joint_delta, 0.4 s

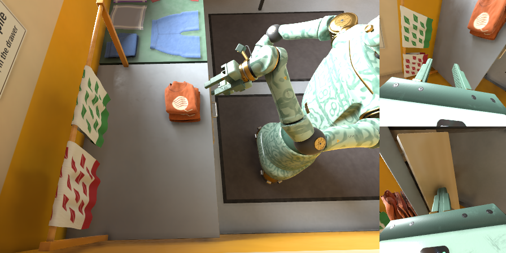R joints 61 35 -97 79 10 -51 23, 608 -222 735, 78 0 -63, -63 1 -78, 0. L joints 103 14 -57 75 82 -115 -5, 676 99 1258, 75 0 -66, -66 0 -75, 50. Torso joints 312. Base. Camera 762 532 1896, 0 -41 -91, -100 2 -1

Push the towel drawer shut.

R505486503470498515494501 L512492506473489513476500 B500500500
